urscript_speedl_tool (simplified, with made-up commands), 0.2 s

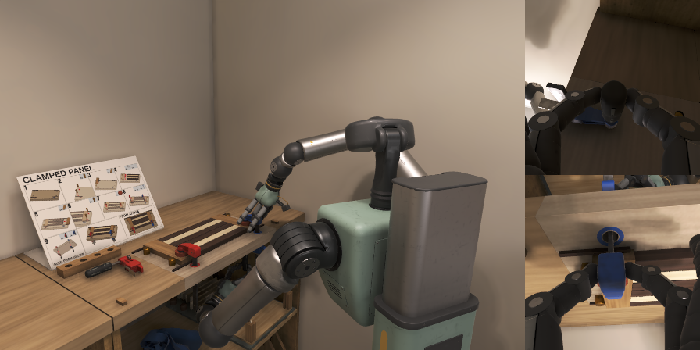R -10 498 1307, -34 91 24, -58 0 -81, 18, tips 0 -20 144, 23 78 146, 0 16 145, -23 89 140. L -61 711 1341, 58 -55 59, -71 0 70, 17, tips 0 19 144, 23 -97 133, 0 -16 145, -23 -94 136. Base. Camera 1413, 0 24 97, 100 -1 0

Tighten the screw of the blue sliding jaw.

right: speedl(in_tool([0.000, 0.000, 0.000, 0.00, 0.00, 0.00]), a=5)
right: rq_move(248)
right: set_thumb([0.000, 0.000, 0.000])
right: set_index([0.000, 0.000, 0.000])
right: set_middle([0.000, 0.000, 0.000])
right: set_ring([0.000, 0.000, 0.000])
left: speedl(in_tool([0.000, -0.006, 0.003, -1.21, -0.03, 0.84]), a=5)
left: rq_move(253)
left: set_thumb([0.000, -0.016, -0.005])
left: set_index([0.000, 0.020, 0.017])
left: set_middle([0.000, 0.024, -0.013])
left: set_ring([0.000, 0.009, 0.005])
set_base([0.000, 0.000, 0.00])
